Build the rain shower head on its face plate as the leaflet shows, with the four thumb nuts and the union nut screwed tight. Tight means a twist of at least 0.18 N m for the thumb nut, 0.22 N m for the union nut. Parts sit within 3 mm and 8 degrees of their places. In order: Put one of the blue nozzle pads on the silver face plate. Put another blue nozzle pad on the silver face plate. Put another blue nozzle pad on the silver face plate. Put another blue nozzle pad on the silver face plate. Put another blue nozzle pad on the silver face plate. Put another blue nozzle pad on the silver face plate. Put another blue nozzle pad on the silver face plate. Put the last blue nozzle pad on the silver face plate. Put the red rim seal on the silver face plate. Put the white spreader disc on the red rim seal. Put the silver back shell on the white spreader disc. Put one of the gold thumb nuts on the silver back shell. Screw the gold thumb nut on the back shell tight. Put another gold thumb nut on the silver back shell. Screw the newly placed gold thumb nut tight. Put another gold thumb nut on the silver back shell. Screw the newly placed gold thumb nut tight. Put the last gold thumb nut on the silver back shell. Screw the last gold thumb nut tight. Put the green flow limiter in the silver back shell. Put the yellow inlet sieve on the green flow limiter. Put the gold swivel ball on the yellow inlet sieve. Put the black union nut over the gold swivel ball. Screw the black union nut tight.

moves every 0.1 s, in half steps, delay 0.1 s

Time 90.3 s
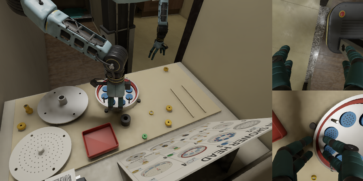C547 R490626345499600498497502600021t519481631i519518631m481518631r481481631e425535366 L557678521500600500420500440111t519566631i519434631m481434631r481566631e552555555

R456456469504534498500
R427456446503558497500
R408472432503574497500m500502500
R392484420501586499500
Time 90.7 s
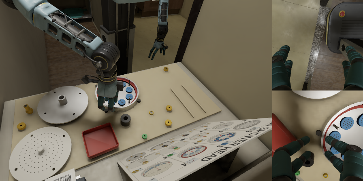C547 R481620339500600499519501598031t519476631i519524631m481524631r481477631e420532369 L557678521500600500420500440111t519566631i519434631m481434631r481566631e552555555

R384490413500592500500
R381490411500594500500
R380490409500596500500
R381490411500596500500
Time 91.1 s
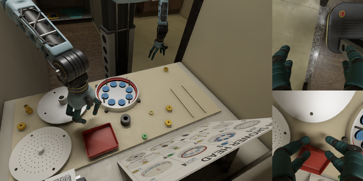C547 R461618324501600500568500573032t519476631i519524631m481524631r481476631e414528373 L557678521500600500420500440111t519566631i519434631m481434631r481566631e552555555

R383490412500594503500
R390490419500588503500
R404490428499578501500
R426492445499560501500
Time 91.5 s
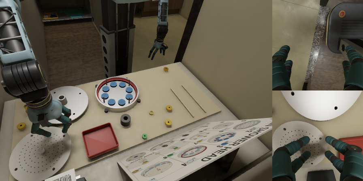C547 R441616309501600501597499526032t519476631i519524631m481524631r481476631e414528373 L557678521500600500420500440111t519566631i519434631m481434631r481566631e552555555

R450494463499542501500
R472496480499522501500
hold
hold
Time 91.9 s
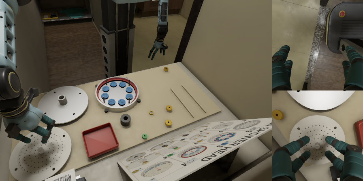C547 R432616303501600500600499502032t519476631i519524631m481524631r481476631e417530371 L557678520500600500420500440111t519566631i519434631m481434631r481566631e552555555

R501498501499500501500
hold
hold
R501522496500498500500
